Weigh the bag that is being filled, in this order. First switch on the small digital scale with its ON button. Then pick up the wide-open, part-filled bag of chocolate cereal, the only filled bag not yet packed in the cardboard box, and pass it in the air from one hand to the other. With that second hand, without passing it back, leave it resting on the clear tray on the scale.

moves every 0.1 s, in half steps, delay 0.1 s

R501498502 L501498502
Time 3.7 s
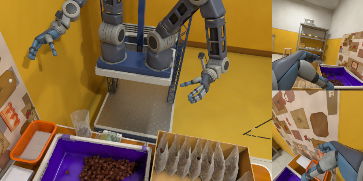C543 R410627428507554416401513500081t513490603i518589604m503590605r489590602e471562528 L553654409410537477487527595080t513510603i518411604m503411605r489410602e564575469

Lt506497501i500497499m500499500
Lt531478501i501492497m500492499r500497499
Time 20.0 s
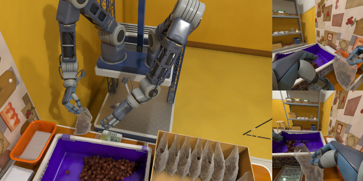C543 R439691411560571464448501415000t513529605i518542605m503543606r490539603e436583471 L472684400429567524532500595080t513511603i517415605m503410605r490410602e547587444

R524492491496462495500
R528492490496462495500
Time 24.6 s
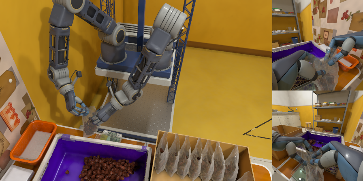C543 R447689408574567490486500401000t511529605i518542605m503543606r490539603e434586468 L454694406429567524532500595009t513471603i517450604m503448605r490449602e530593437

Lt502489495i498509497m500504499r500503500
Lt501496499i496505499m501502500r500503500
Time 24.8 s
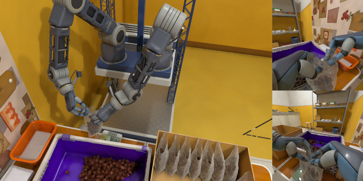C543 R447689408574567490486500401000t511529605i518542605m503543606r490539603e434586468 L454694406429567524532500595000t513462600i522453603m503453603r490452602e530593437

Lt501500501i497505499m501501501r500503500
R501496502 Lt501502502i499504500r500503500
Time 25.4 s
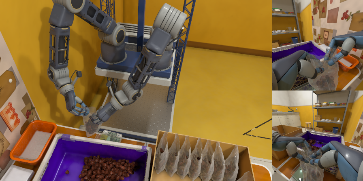C543 R447689408573567490486500401000t512530605i518542605m503543606r490539603e434586468 L454694406429567524532500595000t513467603i517454605m504453604r490456603e530593437

Lt500502501
hold
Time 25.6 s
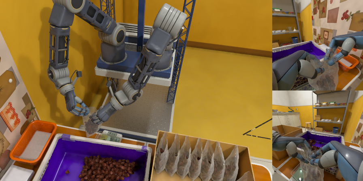C543 R447689408573567490486500401000t512530605i518542605m503543606r490539603e434586468 L454694406429567524532500595001t513468603i518454605m504454604r490457603e530593437

Lt500501500r500501500
Li500499500
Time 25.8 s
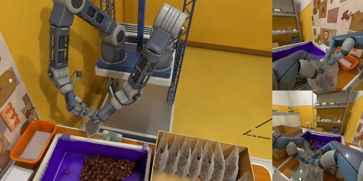C543 R447689408574567490486500401000t512530605i518542605m503543606r490539603e434586468 L454694406429567524532500595002t513469604i518454605m504454604r490457603e530593437

Rt501508498 Lt500499500i500500501
Rt501501500i500502501m500504500r499508501 Lt500498500i500501500m500501501
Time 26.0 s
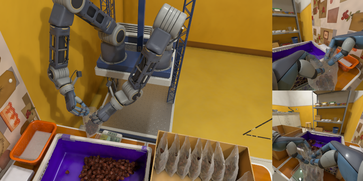C543 R447689408574567490486500401000t512530605i518542605m503543606r490539603e434586468 L454694406429567524532500595003t513469604i518454605m504454604r490458603e530593437

Rt501488500i501517502m500513500r498522501 Lm500501500
Rt501480499i500527500m500524500r499529500 Lt500498499i500502499m500502500r500501500
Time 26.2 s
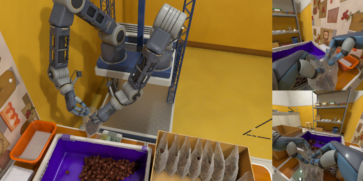C543 R447689408574567490486500401001t511529605i518542605m503543606r489540603e434586468 L454694406429567524532500595002t513469604i518454605m504454605r490458603e530593437

Rt501480499m500524499r500521499
Ri499516498r502510499 Lt500498500
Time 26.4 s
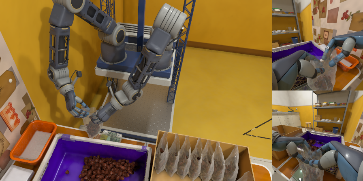C543 R447689408574567490486500401029t512518605i518560607m503559607r488561603e434586468 L454694406429567524532500595001t513468604i518455605m504455605r490459603e530593437

Rr501507499 Lt500498500
hold
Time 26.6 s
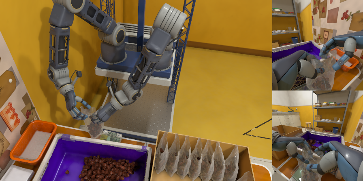C543 R447689408574567490486500401045t513511605i518568606m503568606r489566603e434586468 L454694406429567524532500595001t513468604i518455605m504455605r490459603e530593437

Ri500501500 Li500502500r500501499
Rt500499500 Lm500501500
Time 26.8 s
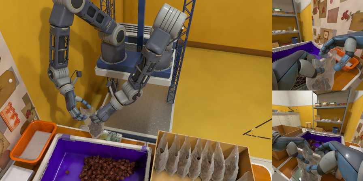C543 R447689408574567490486500401049t513509604i517570605m503570605r489570602e434586468 L454694406429567524532500595000t513468604i518455605m504455605r490459603e530593437

R498498501
R490490501 Lt500497499
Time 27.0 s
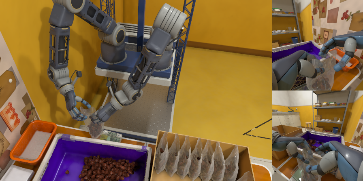C543 R447689408574567490486500401050t513508604i517570605m503571605r489571602e434586468 L454694406429567524532500595000t512468604i518455605m504455605r490460602e530593437

R480478505 Lm500502499r500501500
R467466508 L506498500500494500500
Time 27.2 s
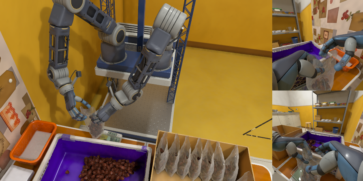C543 R446688408574567490486500401050t513508604i517570605m503571605r489571602e434586468 L454694406429567524532500595000t512468604i518455605m504455605r490460602e530593437

R459458510 L516498497500484500500
R462458513500510500500 L524500496500476500500
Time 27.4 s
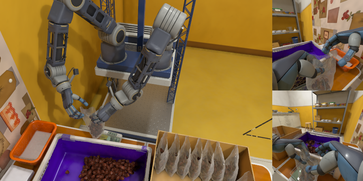C543 R442684409573567490486500401050t513508604i517570605m503571605r489571602e433583472 L455694406429567521529500596000t512468604i518455605m504455605r489460602e529593438

R467462516499522498500 L531500493499470498500
R473466518499530498500 L535500492499466498500
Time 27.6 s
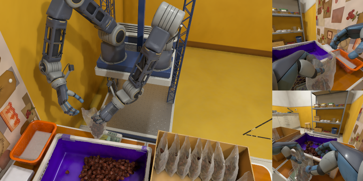C543 R439680410573567488484500401050t513508604i517570605m503571605r489571602e434582474 L457695405427567516522500598000t512468604i518455605m504455605r490461602e528592439

R477466519500530500500 L533500492499464498500
R481472517501524502500 L533500492499464498500
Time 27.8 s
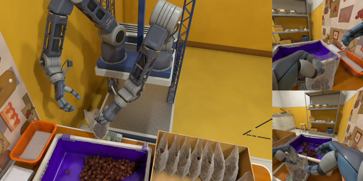C543 R436677412572566480473500404050t513508604i517570605m503571605r489571602e436579478 L461695404426567507509500600000t512468604i518455605m504455605r490461602e526590440

R486478514500518500500 L533502492500466500500
R492488507 L533502492500466500500
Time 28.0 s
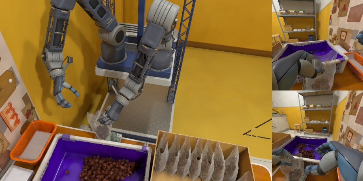C543 R433673413569567472462500407050t513508604i517570605m503571605r489571602e439575483 L465695402427568495493500600000t512468604i518455605m504455605r490461602e523589442

L532500495499466498500
L526500495499472498500
